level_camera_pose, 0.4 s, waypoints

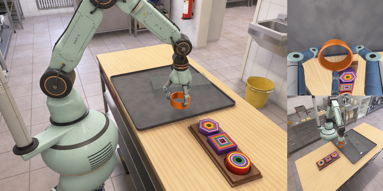R 155 609 877, 5 100 -2, 97 -5 -24, 84, tips 0 -49 146, 44 25 147, -43 25 146. Base. Camera 705, -1 56 83, 100 1 0
R539652469505600498597495476084t500500500i500500500m500500500 B500500500

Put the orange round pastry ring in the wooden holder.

R558650433504600498597496475069t500513498i483490497m517490497
